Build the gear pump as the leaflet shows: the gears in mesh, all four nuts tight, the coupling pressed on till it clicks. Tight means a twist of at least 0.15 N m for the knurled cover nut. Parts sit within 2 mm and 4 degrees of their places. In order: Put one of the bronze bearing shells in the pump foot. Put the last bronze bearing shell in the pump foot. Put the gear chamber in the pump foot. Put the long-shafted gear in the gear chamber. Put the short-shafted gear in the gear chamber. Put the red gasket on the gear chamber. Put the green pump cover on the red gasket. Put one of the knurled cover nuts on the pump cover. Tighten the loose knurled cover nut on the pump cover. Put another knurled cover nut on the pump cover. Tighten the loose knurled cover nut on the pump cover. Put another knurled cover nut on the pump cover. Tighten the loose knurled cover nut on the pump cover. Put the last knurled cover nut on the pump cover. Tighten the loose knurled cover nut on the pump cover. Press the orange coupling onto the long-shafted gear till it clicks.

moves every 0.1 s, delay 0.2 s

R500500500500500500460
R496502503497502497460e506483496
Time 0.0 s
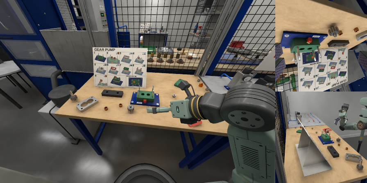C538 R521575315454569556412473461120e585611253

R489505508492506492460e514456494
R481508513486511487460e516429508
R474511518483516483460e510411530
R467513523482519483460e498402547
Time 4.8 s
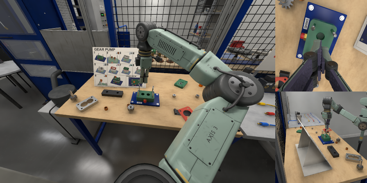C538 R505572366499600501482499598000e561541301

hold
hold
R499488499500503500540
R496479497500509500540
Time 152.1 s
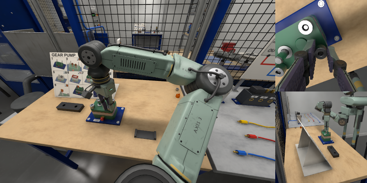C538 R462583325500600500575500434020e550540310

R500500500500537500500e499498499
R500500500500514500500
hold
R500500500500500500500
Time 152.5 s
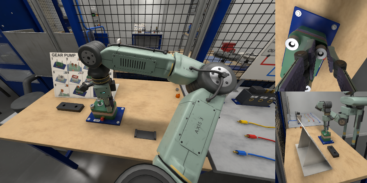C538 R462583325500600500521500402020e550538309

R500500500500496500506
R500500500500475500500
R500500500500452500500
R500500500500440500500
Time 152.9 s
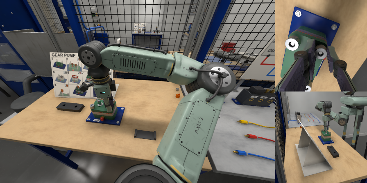C538 R462583325500600500526500403022e550538309

R501500500500438500500e496519512
R501500500500438500500e498506504
R500500500500437499500e499498500
R500500501500437500500e499501501
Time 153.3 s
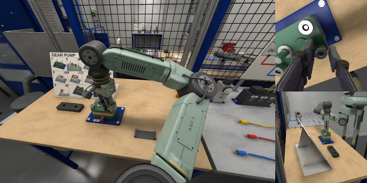C538 R462583325500600500589500454026e548549316

R500500501500438500500e500498499
R500500501500437500500e501497498
R500500500501438500500e500500500
R500500500500438500500e500503502
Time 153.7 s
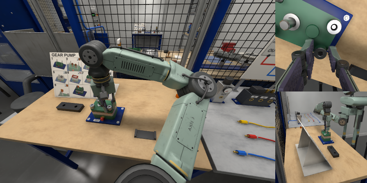C538 R462583325500600500591500541026e548549316

R500500500500436500500e500501501
R499500501500438500500e501496498
R499500501500438500500e499499500
R499500500500438500500e499503502
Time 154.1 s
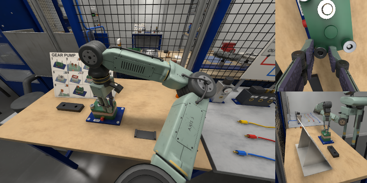C538 R462583325500600500525500597026e548549316

R500501500500440500474e501500499
R500500500500460500500e502496497
R500500500500487500500
R500500500500520500500
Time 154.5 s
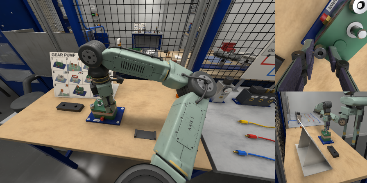C538 R462583326500600500445500583025e548549316

R500500500500546500500e505475484
R500500500500559500500e505478485
R500500500500561500500e502487491
R500500500500562500500e501493495
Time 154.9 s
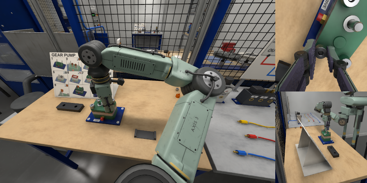C538 R462583325500600500477500597020e549543313

R500500500500562500500e501497498
R500500500500562500500e500502501
R500500500500563500500e499505503
R500500500500561500500e500500500
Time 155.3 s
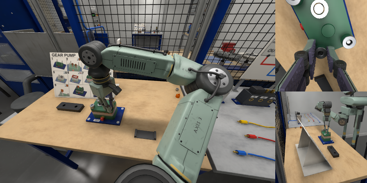C538 R462583325500600500561500579019e550540310

R500500500500558500500e500500500
R500500501500537500500
R500500501500515500500
hold
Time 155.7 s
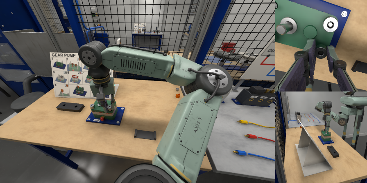C538 R462583325500600500600500510019e550540311

hold
R501500501500507500500e500499499
R500500501500514500500e499502502
R500500501500518500500e499506504
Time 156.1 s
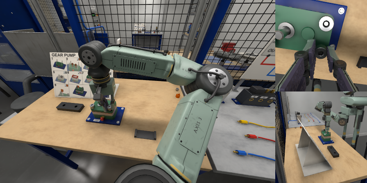C538 R462583325500600500600500503019e550540310

R500500501500518500500
R500500500500519500500
R501500500500518499500
R501500500500514499500e500496498
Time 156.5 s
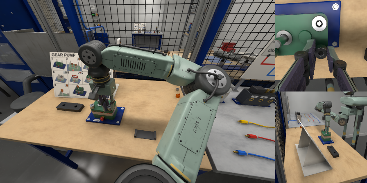C538 R462583325500600499598500479019e550541311

R501500500500510500500
R501500500500507500500e500503502
R500500500500499500500e500500500
hold
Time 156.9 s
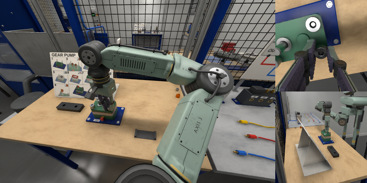C538 R462583325500600499593500463019e550539310

hold
hold
hold
R500500500500499500515
R500500500500499500509
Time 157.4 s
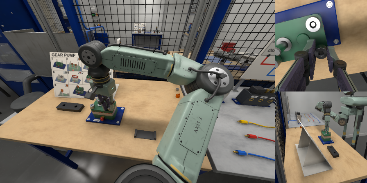C538 R462583325500600499593500464019e550539310

hold
hold
R500498500
R501487500
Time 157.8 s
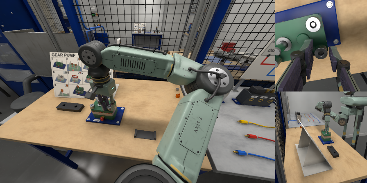C538 R462583325500600499594500465029e550539310

R504476502501500500511
R518478511506497500500
R533489520512493500500
R545500527515491499500
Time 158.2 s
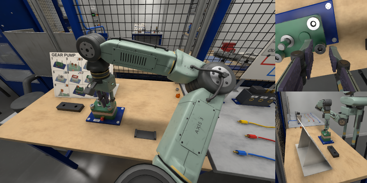C538 R463577326499600501594501465029e550538309

R548506529516490499500
R549509529516490498500e538527473
R549509529515491497500e535524469
R550509529513491495500e531513462
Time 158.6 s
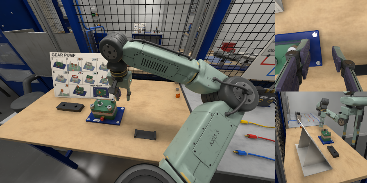C538 R481577337498598521598506479039e563545301

R549510529510491494500e526511464
R549509529506491493500e520514473
R548509528504491492500e515517481
R549510528502492491500e512515484
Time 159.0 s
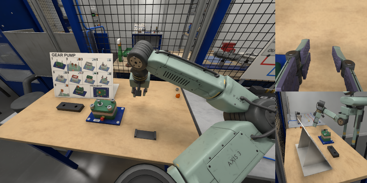C538 R502581349501593537600502492040e576552288

R549510528501492491500e509512487
R550509529501492491500e507510489
R550509529500492491500
R550510528498492492500
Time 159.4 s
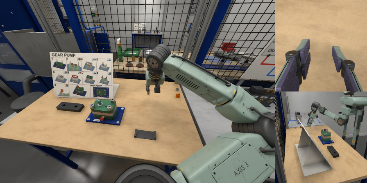C538 R522584360506592539599491505040e581559281

R549510529495491494500
R549510529491491497500e497503509
R547510527488491499500e493497515
R548510527485491500500
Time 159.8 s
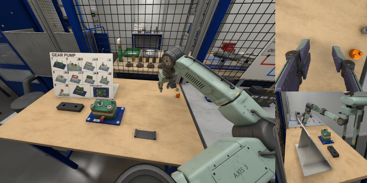C538 R542588372510593536597483518040e583563279

R547510527484490502500
R546509527483490503500
R543509525484491503500
R532511518488494502500
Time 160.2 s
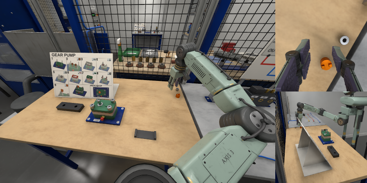C538 R562592383504599516593490534040e578562288

R519514511493496501500
R508511505497498500500
R502504503
hold
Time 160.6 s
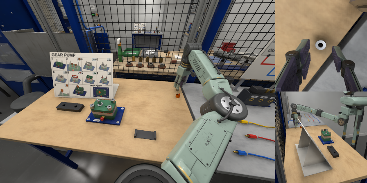C538 R574597389500600500590500543040e569562302

hold
R500500500
hold
R499503500
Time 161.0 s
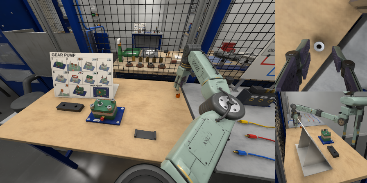C538 R574598390500600500590500543040e568562303

R497508501500501500500
R497513501
R499515500e503504499
R500512499
R500506500
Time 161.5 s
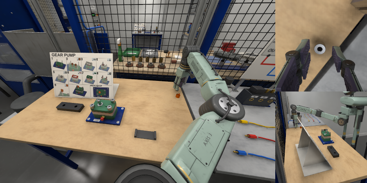C538 R573600390500600500591499542040e569564303

hold
R500500500
R500499499500500500490
hold
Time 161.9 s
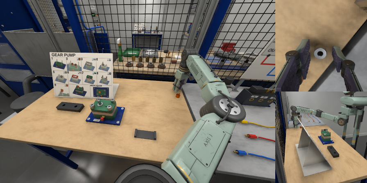C538 R573604390500600500591500542040e569565302

R500500500
hold
hold
hold
